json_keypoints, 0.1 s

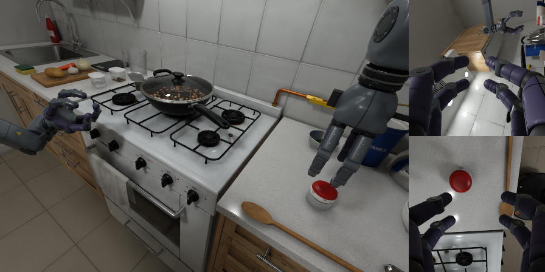R 655 -356 1075, 0 0 -100, -100 4 0, 79, tips 22 -49 176, 22 49 176, -22 49 176, -22 -49 176. L 464 296 1055, 27 -81 52, 43 -38 -82, 25, tips 22 22 176, 22 -22 175, -22 -22 175, -22 22 176. Camera 224 -289 1352, 69 43 -58, 57 -82 8
{"right": {"points": [655.2, -355.8, 1194.7, 704.5, -358.0, 1074.7, 605.5, -353.6, 1074.8], "thumb": [22.1, -49.1, 175.9], "index": [22.1, 49.2, 175.9], "middle": [-22.1, 49.2, 175.9], "ring": [-22.1, -49.2, 175.9]}, "left": {"points": [431.8, 393.4, 992.2, 473.9, 287.6, 1036.1, 454.5, 304.8, 1073.0], "thumb": [22.1, 22.2, 176.1], "index": [22.1, -22.1, 175.5], "middle": [-22.1, -22.1, 175.5], "ring": [-22.1, 22.3, 176.0]}}

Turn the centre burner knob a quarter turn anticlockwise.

{"right": {"points": [663.5, -362.0, 1188.6, 713.1, -358.2, 1068.5, 613.6, -366.0, 1068.6], "thumb": [22.1, -49.1, 176.0], "index": [22.1, 50.0, 175.7], "middle": [-22.1, 50.0, 175.7], "ring": [-22.1, -50.0, 175.7]}, "left": {"points": [407.3, 385.5, 963.6, 463.7, 288.7, 1012.3, 452.0, 311.4, 1049.8], "thumb": [22.1, 22.5, 176.1], "index": [22.1, -22.6, 175.6], "middle": [-22.1, -22.6, 175.6], "ring": [-22.1, 22.9, 175.5]}}
